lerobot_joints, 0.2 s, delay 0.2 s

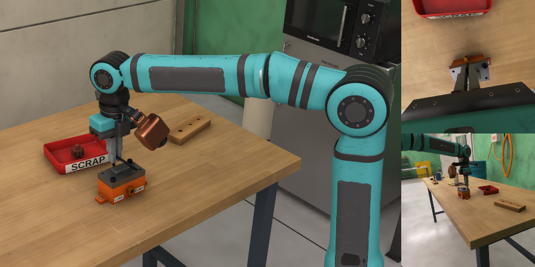R joints -4 2 98 0 80 -154, 676 41 91, -1 0 -100, -37 -93 0, 5. Camera 3 1091 850, 34 -81 -48, -90 -42 6
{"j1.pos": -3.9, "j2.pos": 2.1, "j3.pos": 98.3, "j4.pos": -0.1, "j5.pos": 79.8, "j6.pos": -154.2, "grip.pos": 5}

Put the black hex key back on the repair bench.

{"j1.pos": -0.5, "j2.pos": 2.0, "j3.pos": 95.8, "j4.pos": 3.0, "j5.pos": 89.2, "j6.pos": -158.1, "grip.pos": 0}
